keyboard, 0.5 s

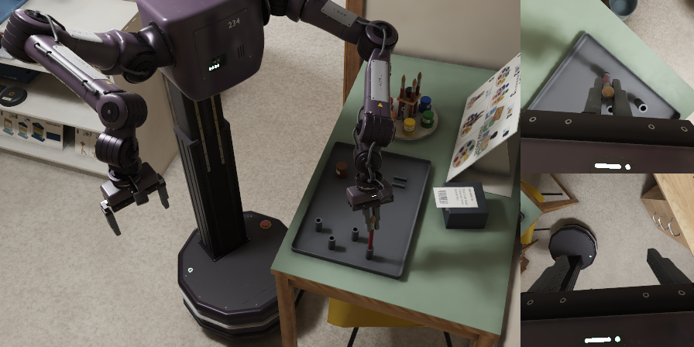R -341 1019 843, 0 100 0, -82 0 -58, 110. L 199 1300 1003, 7 95 -30, -97 0 -24, 12. Base. Camera 1447, -6 73 68, 100 8 0

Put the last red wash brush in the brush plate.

L> d1 r53 w2 x3
